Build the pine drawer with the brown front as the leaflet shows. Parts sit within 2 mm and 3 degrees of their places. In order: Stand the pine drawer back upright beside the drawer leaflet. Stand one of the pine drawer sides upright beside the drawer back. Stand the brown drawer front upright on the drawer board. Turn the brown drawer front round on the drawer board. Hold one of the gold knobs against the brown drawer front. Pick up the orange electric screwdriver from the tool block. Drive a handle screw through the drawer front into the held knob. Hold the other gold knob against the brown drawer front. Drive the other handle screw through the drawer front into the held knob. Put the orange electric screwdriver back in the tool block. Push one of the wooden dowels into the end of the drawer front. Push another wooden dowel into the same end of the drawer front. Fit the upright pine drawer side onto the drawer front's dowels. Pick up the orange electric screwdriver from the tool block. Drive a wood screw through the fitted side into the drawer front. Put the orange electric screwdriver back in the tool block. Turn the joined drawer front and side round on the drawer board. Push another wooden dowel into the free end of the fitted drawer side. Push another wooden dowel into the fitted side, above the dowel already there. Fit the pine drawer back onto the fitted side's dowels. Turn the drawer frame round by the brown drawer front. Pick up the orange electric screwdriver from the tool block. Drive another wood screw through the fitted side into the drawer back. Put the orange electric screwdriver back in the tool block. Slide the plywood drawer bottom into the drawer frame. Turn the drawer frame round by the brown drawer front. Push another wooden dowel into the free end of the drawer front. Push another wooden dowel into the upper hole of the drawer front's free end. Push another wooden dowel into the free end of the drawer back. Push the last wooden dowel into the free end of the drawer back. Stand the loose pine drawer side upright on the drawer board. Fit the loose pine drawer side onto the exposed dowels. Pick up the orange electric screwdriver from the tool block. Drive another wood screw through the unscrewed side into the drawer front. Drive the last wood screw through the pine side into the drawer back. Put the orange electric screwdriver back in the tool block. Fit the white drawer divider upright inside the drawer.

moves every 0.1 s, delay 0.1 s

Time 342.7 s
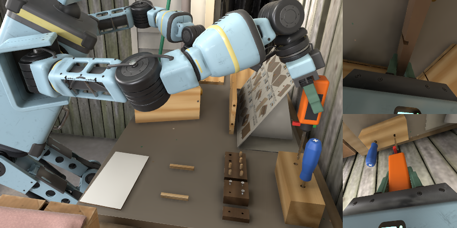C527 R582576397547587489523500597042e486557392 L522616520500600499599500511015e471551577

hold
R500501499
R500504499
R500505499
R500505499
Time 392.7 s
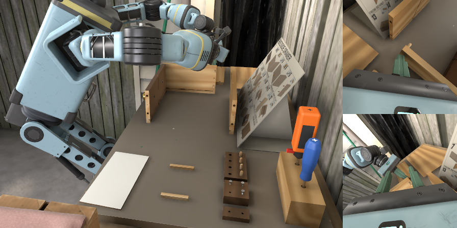C527 R550579538536520591581542459046e482548431 L549608558519580443405500469000e480554638

R525492492511517523500
R524492492512517523500
R523492491513516522500
R522492490514516522500
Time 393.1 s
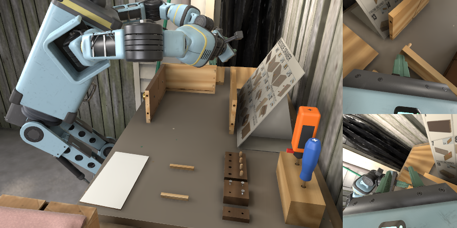C527 R561575535551520584549573452046e483547432 L549608558519580443405500469000e480554638

R521493489514516522500
R520494489514516522500
R518495489515515521500
R517496488515515521500
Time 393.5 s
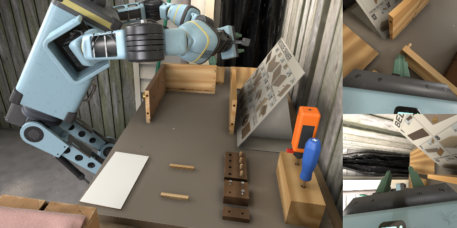C527 R569572530563522575512592463046e484547433 L549608558519580443405500469000e480554638

R517496487516515521500e502511499
R516496488516515520500e502511499
R514498487516515520500
R513496487517515520500
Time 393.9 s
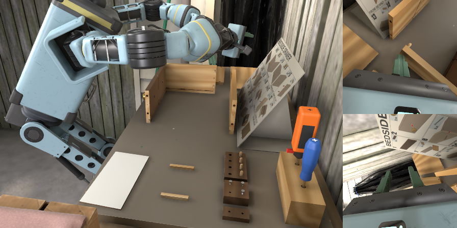C527 R576571525571526566476596487046e485550433 L549608558519580443405500469000e480554638

R512498487518515520500
R511499488518515519500
R511500487518516519500
R509500488518516519500
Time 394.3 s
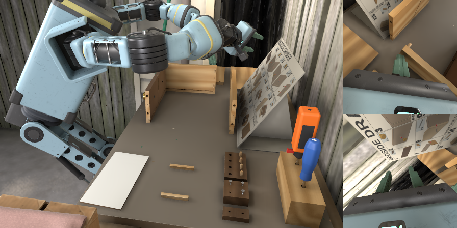C527 R581570519576531556450584521046e486553433 L549608558519580443405500469000e480554638

R507500488518515519500
R507500488518515518500
R506502488518515518500e501497502
R505503489518515518500
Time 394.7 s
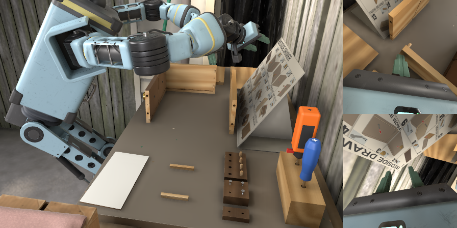C527 R584570514579539548439558553046e487554434 L549608558519580443405500469000e480554638

R503502489519516518500
R502502489519516518500
R501503489518516518500
R501503490518516518500
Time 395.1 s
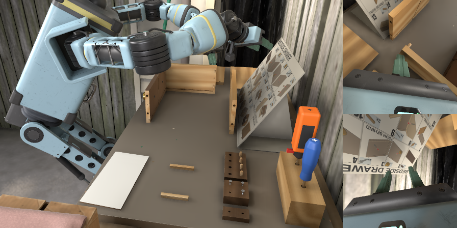C527 R586572509578547542443523579046e487554434 L549608558519580443405500469000e480554638

R500503491518516518500
R498504492518516518500e500495501
R497504492518517518500
R496503492518517518500
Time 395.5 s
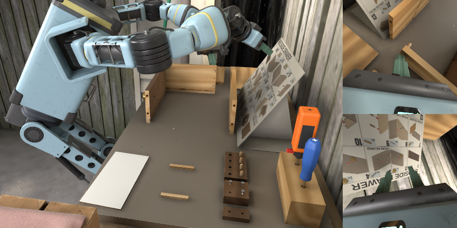C527 R585573505573557538463486592046e488553435 L549608558519580443405500469000e480554638

R495505492518517518500
R495503493517517518500
R494503493517517518500
R493503494517517518500
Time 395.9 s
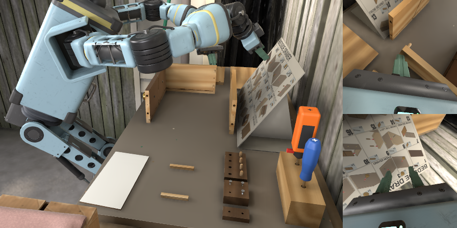C527 R583574502566566536495456590046e488552435 L549608558519580443405500469000e480554638

R491503494516517519500
R491503495516518519500
R490502496516518519500e499496500
R489502496515518519500e499496500
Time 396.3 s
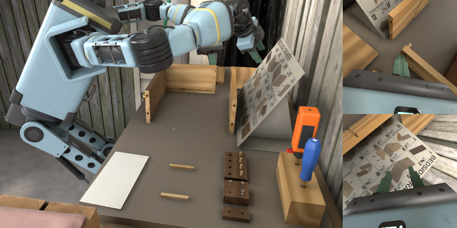C527 R579576500556574537532439572046e488552436 L549608558519580443405500469000e480554638

R488500496514518519500e499496500
R487500497514518520500e499496500
R487500497514518520500
R486500497513517521500
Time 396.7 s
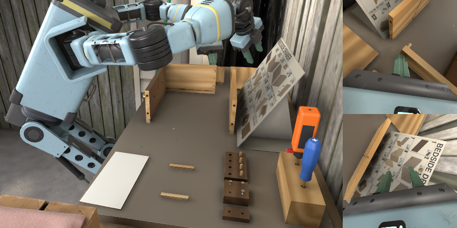C527 R574576498544580541566441546046e488550436 L549608558519580443405500469000e480554638

R485499497512517522500
R484498498511518522500
R483497498511518522500
R483497498511518522500
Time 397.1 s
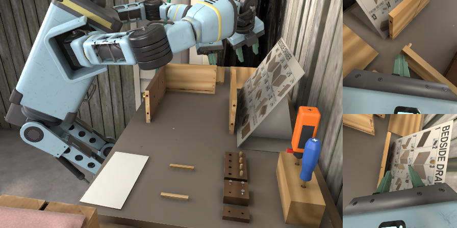C527 R567575497528584546591461515046e487550436 L549608558519580443405500469000e480554638

R483501502510517522500
R485509507509516522500
R490524517507513518500e503507502
R496538526505509512500e505509504
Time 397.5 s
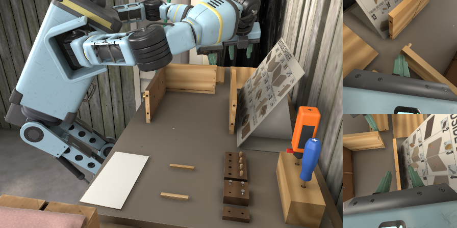C527 R560577499514583553599492487046e487551435 L549608558519580443405500469000e480554638

R501544531503504506500
R504542529
R503526518
hold
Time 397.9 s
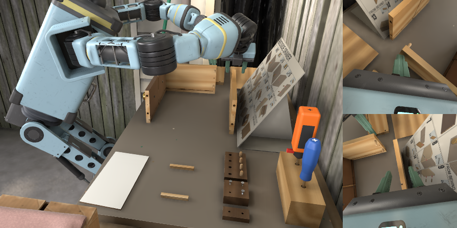C527 R561595511510583556598501482046e491555439 L549608558519580443405500469000e480554638

hold
hold
R500500500
hold
R500507499
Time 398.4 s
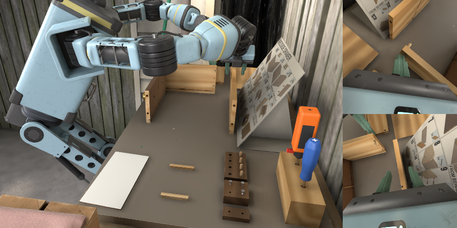C527 R561595512510582556598500482046e492556439 L549608558519580443405500469000e480554638

R500520498
R500532498
R500538499
R500534499e500510499
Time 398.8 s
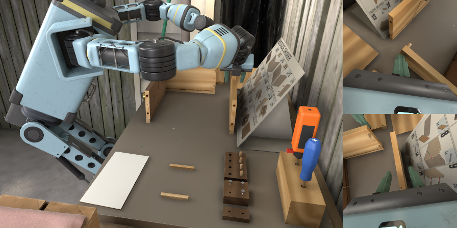C527 R561605511510583556598500482046e491559438 L549608558519580443405500469000e480554638

R500524499500501500500
R500513500
hold
hold
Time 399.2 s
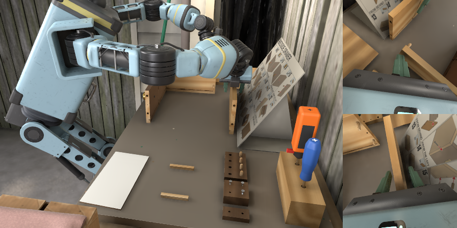C527 R561613511511583555598500481046e491563438 L549608558519580443405500469000e480554638

hold
R500502500501500500460
R500502500501500500460
R500502500500500500461
hold
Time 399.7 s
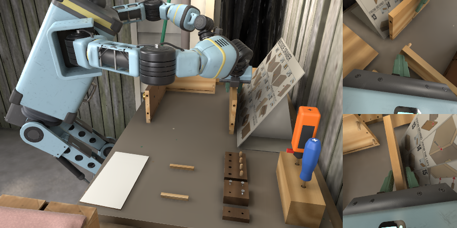C527 R561614511511583555598500481025e491563438 L549608558519580443405500469000e480554638

hold
hold
R500500500 L501503500
R498490501 L502515503
R493479501 L502526505
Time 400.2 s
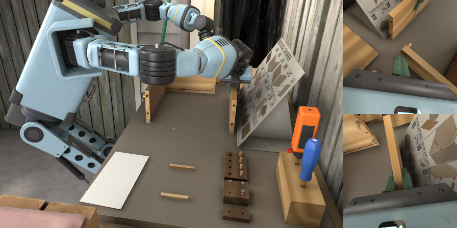C527 R561614511511583555598500481015e492563438 L549609558519580443405500469000e480554638

R478478502 L500522501
R463486503500499500500 L499511495
R457495504e481495480 L499503494
R462502505
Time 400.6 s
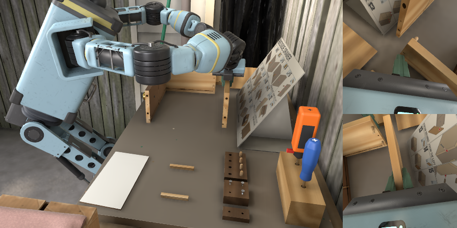C527 R552607512511583555598500481015e487561433 L549617558519580443405500469000e480559638

R477509506 L500500500
R492513506
R499510504
hold
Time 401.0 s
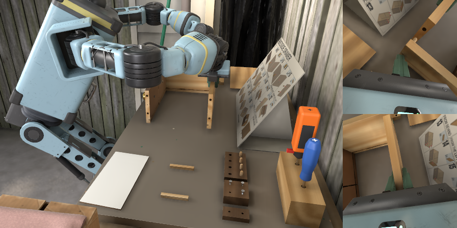C527 R541610514510582556598500482015e483561429 L549617558519580443405500469000e480559637

R500500500499500500500
hold
hold
R500502500
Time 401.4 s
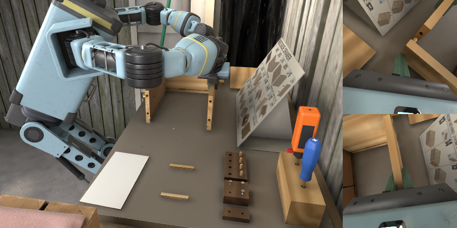C527 R541611515510583555598500482015e483561429 L549617558519580443405500469000e480559637

R501506500
R501507501500500501500
R500505501
hold
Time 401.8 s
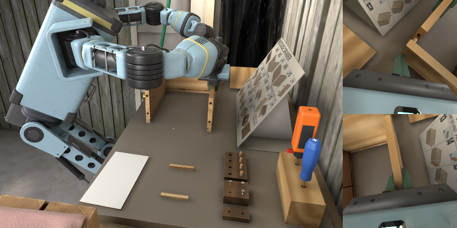C527 R542613515510583555598501482015e484562430 L549617558519580443405500469000e480559637

R499502500
hold
R500502500
hold
R500502501
R500502502501500500500
R500502503
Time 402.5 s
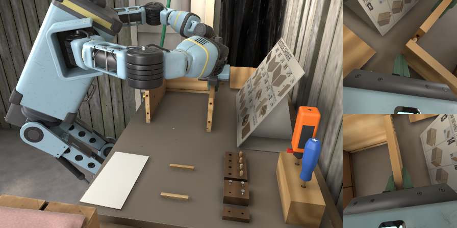C527 R542614515510583555598501481015e484562430 L549617558519580443405500469000e480559637

R501501504
R501501505
R501501504
R500501503
